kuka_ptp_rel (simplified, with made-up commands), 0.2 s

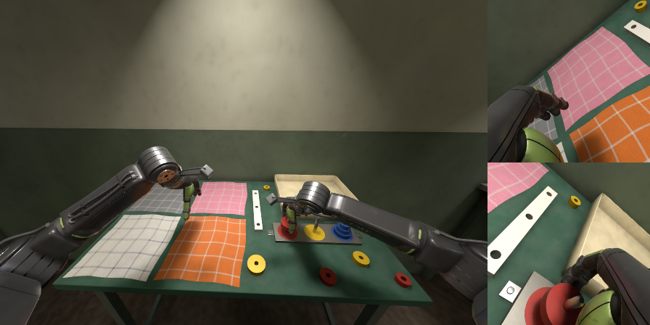R joints 78 39 -76 102 -130 79 -118, 556 -142 858, 0 1 -100, 100 0 0, 48, tips 14 15 124, 24 78 125, 7 78 125, -10 43 56, -22 42 51. L joints 73 41 -51 107 53 -98 49, 535 190 952, 0 0 -100, -100 0 0, 96, tips 15 12 123, 21 -106 124, 4 -106 125, -13 -107 122, -28 -104 102. Torso joints 310. Base. Camera 115 4 1310, 90 4 -44, 4 -100 0

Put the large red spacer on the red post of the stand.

R: PTP_REL {A1 -0.41, A2 0.02, A3 -0.23, A4 -0.06, A5 -0.42, A6 -0.41, A7 0.15}
R: GRIP(33.3)
R: SET_thumb({thumb_x 2.1, thumb_y 0.2, thumb_z -0.8})
